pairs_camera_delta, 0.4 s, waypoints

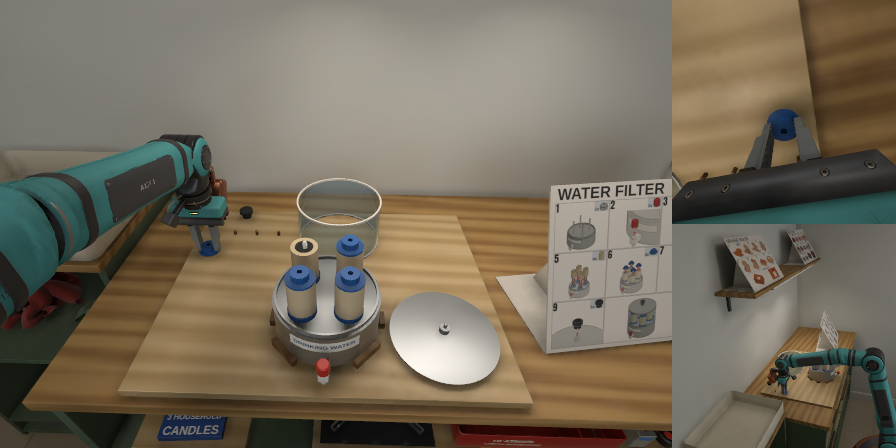R -296 47 817, -1 79 61, -100 -2 2, 28. Camera 573, 1 -79 -61

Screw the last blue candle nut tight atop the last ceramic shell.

position x=+49 y=-31 z=-64 rotation rx=+0.1 ry=-22.8 rz=-17.4 grip=-10
